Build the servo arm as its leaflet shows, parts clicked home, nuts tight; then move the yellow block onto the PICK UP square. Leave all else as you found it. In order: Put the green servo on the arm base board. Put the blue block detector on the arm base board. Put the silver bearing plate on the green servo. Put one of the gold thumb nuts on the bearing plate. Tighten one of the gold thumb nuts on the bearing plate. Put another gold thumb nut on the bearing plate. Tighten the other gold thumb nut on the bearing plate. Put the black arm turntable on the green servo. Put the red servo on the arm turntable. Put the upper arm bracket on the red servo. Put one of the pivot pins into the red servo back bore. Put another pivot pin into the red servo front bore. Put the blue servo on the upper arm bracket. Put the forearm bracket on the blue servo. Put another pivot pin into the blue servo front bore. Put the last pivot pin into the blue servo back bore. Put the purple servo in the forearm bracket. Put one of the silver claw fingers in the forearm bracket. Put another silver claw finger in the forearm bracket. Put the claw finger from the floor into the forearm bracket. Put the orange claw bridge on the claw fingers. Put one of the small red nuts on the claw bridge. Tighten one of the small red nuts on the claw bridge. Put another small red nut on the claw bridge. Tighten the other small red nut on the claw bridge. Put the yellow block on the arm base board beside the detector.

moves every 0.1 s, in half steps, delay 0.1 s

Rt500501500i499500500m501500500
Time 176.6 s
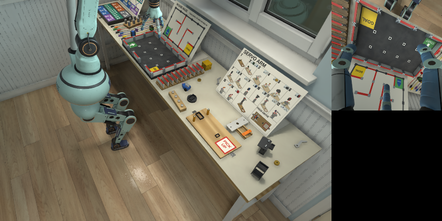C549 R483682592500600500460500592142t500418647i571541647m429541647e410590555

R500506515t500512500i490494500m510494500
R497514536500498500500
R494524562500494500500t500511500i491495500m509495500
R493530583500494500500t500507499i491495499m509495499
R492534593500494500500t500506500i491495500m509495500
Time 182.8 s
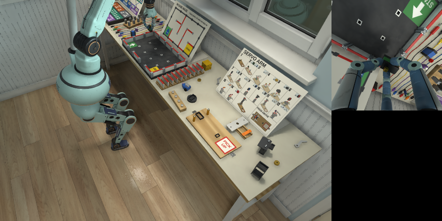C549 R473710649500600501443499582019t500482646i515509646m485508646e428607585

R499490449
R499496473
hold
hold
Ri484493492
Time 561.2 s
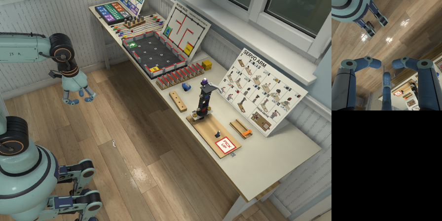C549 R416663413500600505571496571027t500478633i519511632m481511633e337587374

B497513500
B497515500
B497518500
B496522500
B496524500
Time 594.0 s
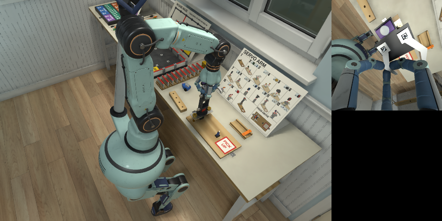C549 R548679440497600496585501447011t500486632i513507632m489506633e477586407

hold
hold
hold
Rt500501499i497498498m502500499
Rt500500499i499500500m501500500
Rt500498500i502501500m498501500
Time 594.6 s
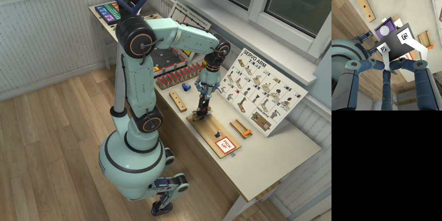C549 R548679440497600496585501447011t500486632i513508632m489506633e477586407

Rt500495500i504502500m496502500
Rt500492501i507504500m492505500
Rt500494500i505503500
hold
Rt500499500m498501500
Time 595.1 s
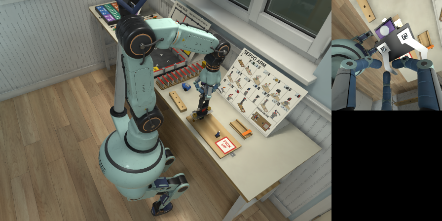C549 R548679440497600496585501447025t500479633i518511632m483510633e477586407

hold
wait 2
R500486500
R500472500
R500462500
R500458500
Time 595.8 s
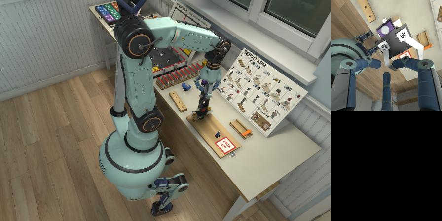C549 R548675440497600496585501447028t500478633i519511633m481511633e476586406

R500460500
R500468500
R500482500
hold
hold
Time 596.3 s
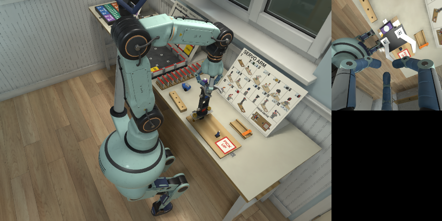C549 R548667440497600496585501447028t500478633i519511633m481511633e473586405

hold
Rt500493506i506503506m494504506
Rt500475515i522512515m478513515
Rt500458516i537521516m463522516
Rt500449508i544526508m456526508
Ri531518501m469518501
Rt500479497i519511497m481511497
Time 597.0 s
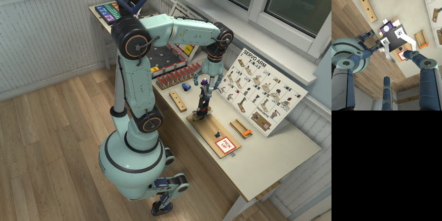C549 R548667440497600496585501447088t500448649i545525649m455526649e474586405

hold
hold
R508486498500498500500
R517474495502494499500t500505500i495497500m504497499
R539488490502490499500t500513500i490494500m510494500
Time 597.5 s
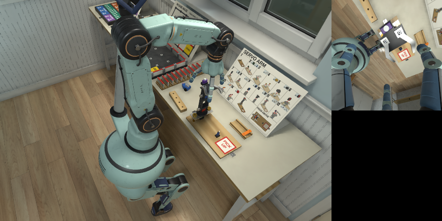C549 R549667440497600496585501447142t500418647i570541647m430541647e474586405

R562510483502484499500i490494500
R582526480502480499500t500510499i491495499m509495499
R593532477501476498500t500506499i491495499m509495499
R598534473501474498500t500505500i491495500m509495500
R597534474501476498500t500505500i490494500m510494500
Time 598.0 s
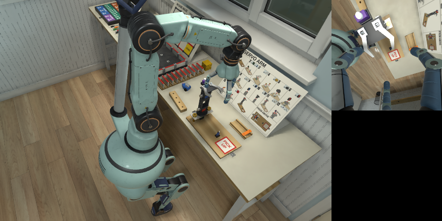C549 R567669435497600498592502462116t500433646i557533647m443533647e486586414

R598534473501476498500t500506500i490494500m510494500
R597534474501474498500t500508500i496498500m504498500
R597534476501474496500t500508500i496498500m504498500
R597536476501474496500t500508500m502499500
R593542475501476498500t500503500i489493499m511493499
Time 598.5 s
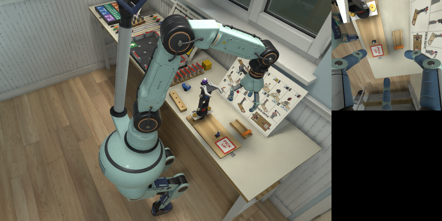C549 R593678429498600499599502485094t500443647i546527647m453527647e511591418

R585554477501478498500i499499500m502499500
R562572485501484496500t500502500
R535590493501490496500
R515600496
R506604498
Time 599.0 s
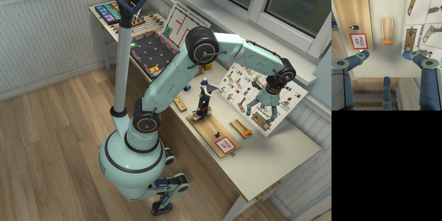C549 R612692424499600500600501501085t500447647i543524647m457525647e531601418

R501606502m499500500
R499600502
R498578501
R500554500
R500530500
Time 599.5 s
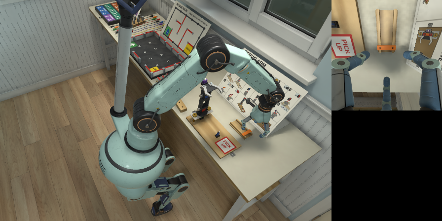C549 R613720424500600500600500503086t500449647i544525647m456525647e541609419

hold
hold
hold
hold
R500514500
R500528500
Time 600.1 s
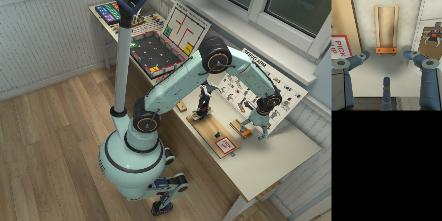C549 R613725424500600500600500503086t500449646i544525647m456525647e543610419

R500536500
R500536500
R499528498
R499520498
R500510500
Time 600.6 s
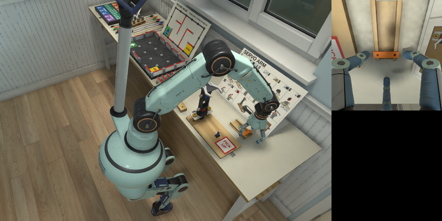C549 R613733424500600500600500503086t500449646i544525647m456525647e547614420

hold
hold
Rt500506500i495497500m505497500
Rt500512500i489494500m510494500
Rt500512500m510494500
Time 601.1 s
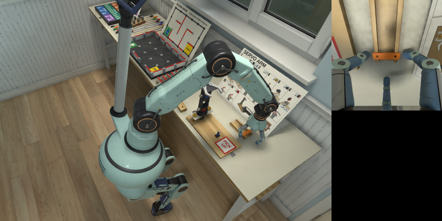C549 R613735423500600500600500503081t500451647i542524647m458524647e547614420

Rt500502500i498499500m502499500
Rt500504499i494496499m506497499
Rt500504499
Rt500507499i492494498m507496498
Rt500507499m505497499
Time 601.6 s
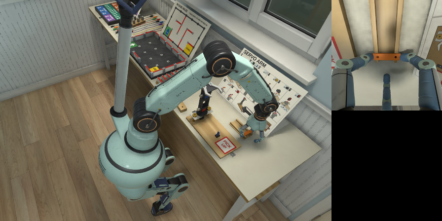C549 R613735423500600500600500503064t500458646i535522647m468519646e547614420

Rt500507499i494493498m504498499
Rt500507499
Ri495492499
R500496500
R500482500
R500462500
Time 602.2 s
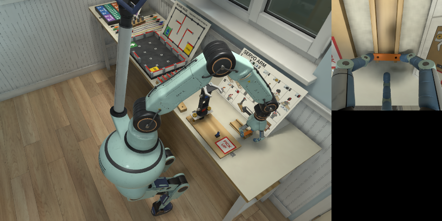C549 R613735423500600500600500503060t500459646i534522646m472516645e547614420

R498440501
R498424501
R500410500
R500402500
R500398500
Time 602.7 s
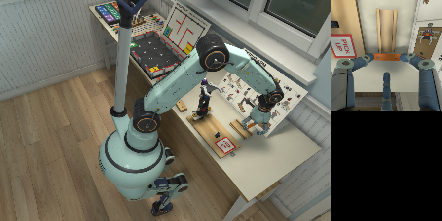C549 R613717423501600500600499503060t500459646i535522647m472516645e539607419

R500396500i495491498
R498398501
R493400504
R474410511
R454426521501498502500
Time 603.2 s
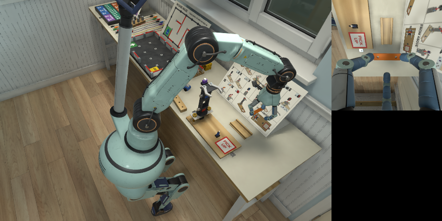C549 R612689424501600500600499503060t500459646i535521646m472516645e529600418

R432446533
R417462539
R410470541
R408472542501498502500
R408474543
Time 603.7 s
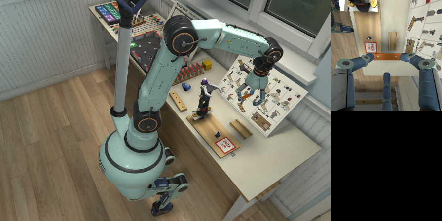C549 R593674432501600500600499503060t500459646i535521646m472516645e509591418

R408474543
R410474543502498501500
R410474541
R413476540
R421478538503500503500
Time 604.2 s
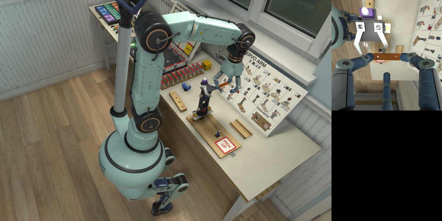C549 R568667443501600501600499505060t500459646i535521646m472516645e488586413

R441488528
R463502518
R482520509
R495530503
R501530502
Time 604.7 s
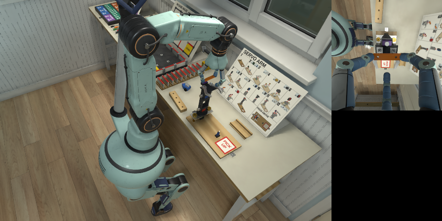C549 R555665450500600502600500505060t500459646i535521646m472516645e479586407

R500524500
hold
R500504500
hold
hold
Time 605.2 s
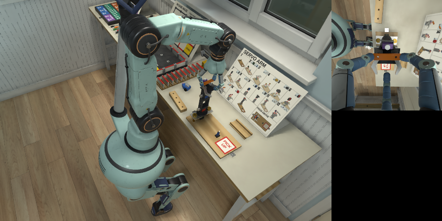C549 R554671450500600502600500505060t500459646i535521646m472516645e481586407

hold
R501504498501502502500
R501508498502506506500
R502506499
hold
hold
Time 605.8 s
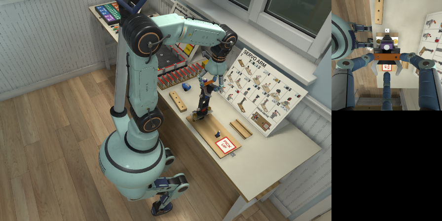C549 R554672450497600503600503502060t500459646i535521646m472516645e482586408

hold
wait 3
R499500498501500498500
hold
R499504498
R500506500
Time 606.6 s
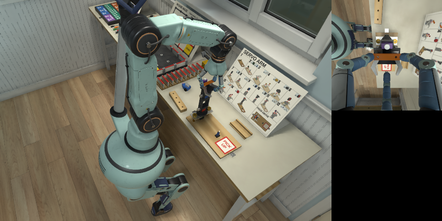C549 R554672449498600504600502503060t500459646i535521646m472516645e481586408

R500508500
R500510500
R500510500
R500510500
hold
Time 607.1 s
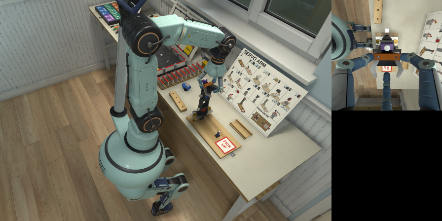C549 R554674449498600504600502503060t500459646i535521646m472516645e482586408

hold
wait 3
Rt500503499i497496499
Rt500499500i499500500
Rt500498500i502501500m498501500
Rt500496500i504502500m496502500
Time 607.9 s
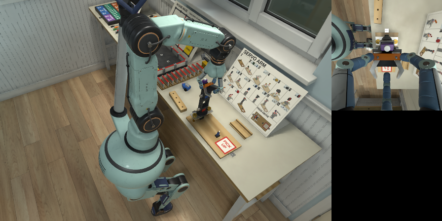C549 R554675449498600504600502503061t500459646i536522646m472516645e482586408

Rt500490500i510505500m487508501
R500502500t500490500i510504500m486508501
Rt500494500i505502500
R500500500t500499500
Rm497501501
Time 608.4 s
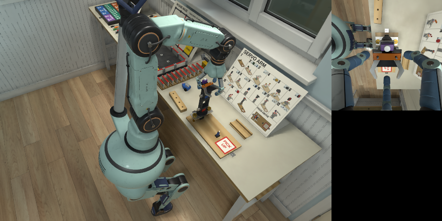C549 R554675449498600504600502503083t500449647i544526647m461523646e482586408

hold
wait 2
R500482500
R500462500
R501448502
R500442506500502500500t500506500i495497500m505497500
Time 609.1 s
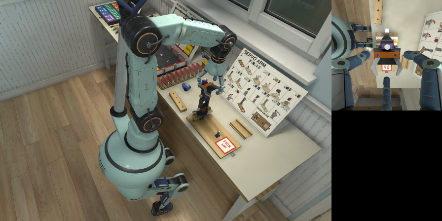C549 R554671449498600504600502502086t500449647i544526647m456525647e481586408

R497454519500506500500t500512500i490494500m510494500
R493474537500510500500t500512500i490494500m510494500
R493500560498516501500t500512500i490494500m511494500
R492518577498520501500t500512500i490494500m511494500
R491528588501524502500t500512500i490494500m511494500
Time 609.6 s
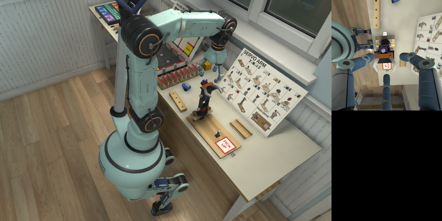C549 R553662458499600503600501494063t500461647i535520647m466519647e483586407

R488528592501524502500t500512500i490494500m511494500
R488528594500524500500t500505500i491495500m505497500
R489530596500526500500t500504500i495497500m504497500
R489530596500526500500t500502499i498499499m503498499
R489530596502526499500t500506498i495497498m507496497
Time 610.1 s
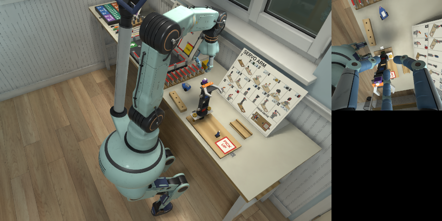C549 R550669483499600502596501472035t500475647i522513647m478513647e497588415

R489530598502526499500t500501500i499499500m501500500
R488532594501526502500
R491542581501522502500
R493556564502518499500
R496572540
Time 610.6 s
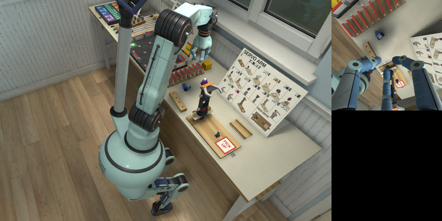C549 R546678508499600501587501450030t500477646i520511646m480511647e507593433

R498580517502504499500
R501570504
R500552500
R500526500
hold
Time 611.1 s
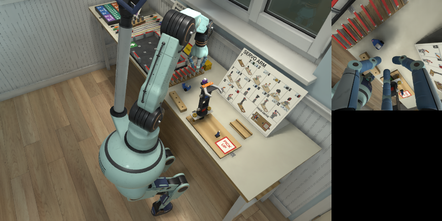C549 R546695513499600501584501446030t500477647i520511647m480512647e511597441

hold
R500500500
hold
B500501500
B499504500
B499507500
B498510500
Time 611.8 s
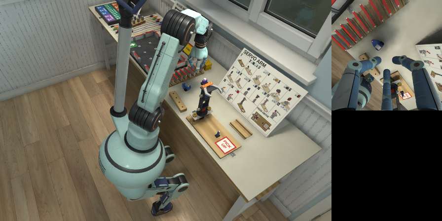C549 R545698514499600502584502446030t500477647i520511647m480512647e511597442

B498512500
R500500500 B497515501
B497518501
B496520501
B495522500
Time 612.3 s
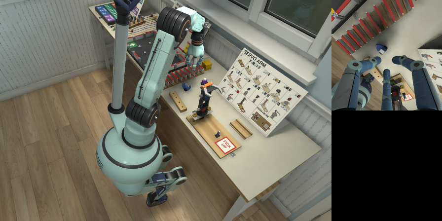C549 R541698520499600502584502446030t500477647i520511647m480512647e506597448

B495525500
B495527501
B495529501
B494530501
B494532501
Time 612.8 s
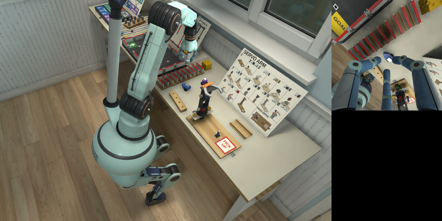C549 R532698532499600502584501447030t500477647i520511647m480512647e498597460

B493534501
B493536501
B493537501
B493537501
B493538500
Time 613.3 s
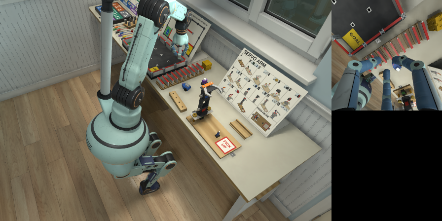C549 R520698547499600502585501447030t500477647i520511647m480512647e486597475

B493539501
B492540501
B492540501
B492539501
B493539501
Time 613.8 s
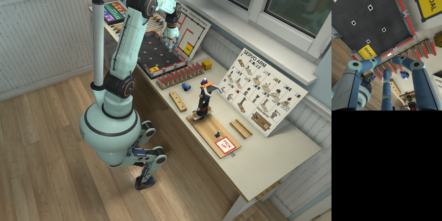C549 R507698565499600502585501447030t500477647i520511647m480512647e473597493

B493539501
B493539501
B492538501
B492537501
B493535501
